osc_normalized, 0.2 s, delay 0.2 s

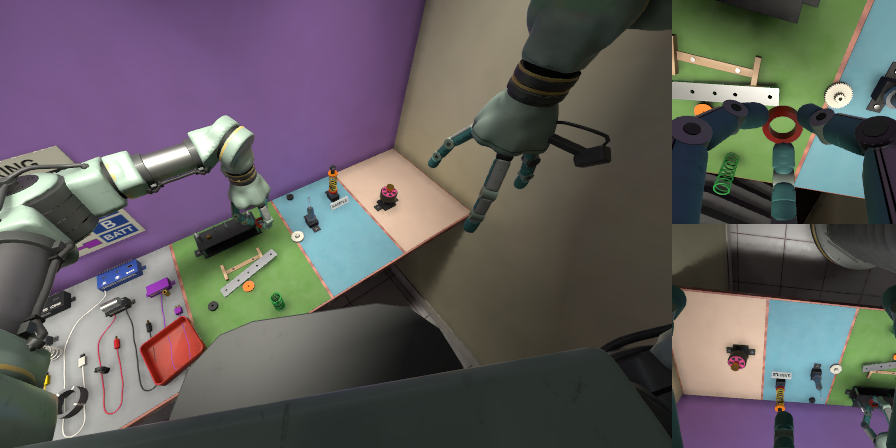R 356 -279 375, 0 0 -100, 0 100 0, 142, tips 0 -82 147, 71 41 147, -71 41 147. L 530 129 141, 0 0 -100, 93 -37 0, 26, tips 0 20 147, 19 -11 147, -19 -11 147. Base. Camera 99 -11 667, 59 -9 -80, -14 -99 0

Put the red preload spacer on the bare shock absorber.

[0.000, -0.002, -0.001, 0.000, 0.000, 0.000, -1.00, 0.000, 0.000, 0.000, 0.000, 0.000, 0.000, 0.000, 0.000, 0.000, 0.138, -0.237, 0.042, 0.000, 0.000, 0.000, 0.83, 0.000, 0.000, 0.000, 0.000, 0.000, 0.000, 0.000, 0.000, 0.000, 0.000, 0.000, 0.000]
